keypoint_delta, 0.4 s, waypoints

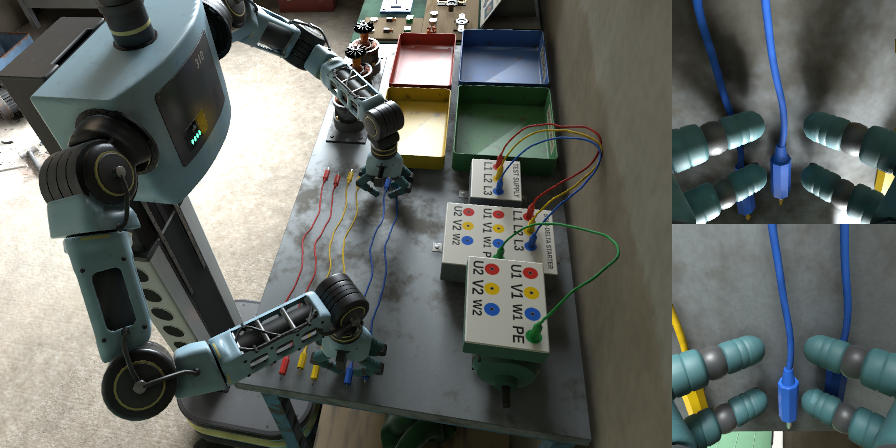R -56 894 434, -1 100 0, 98 1 -21, 20, tips 19 -18 109, 19 18 109, -19 18 109, -19 -18 109. L 39 894 880, 0 100 0, -97 0 23, 20, tips 19 18 109, 19 -18 109, -19 -18 109, -19 18 109. Base. Camera 894, -7 75 66, 100 9 0

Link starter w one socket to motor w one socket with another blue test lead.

R498507501495501501504501499t500500500i500501500m500500500r500500500 L496507501498501500507501497t500500500i500499500m500500500r500500500 B500500500
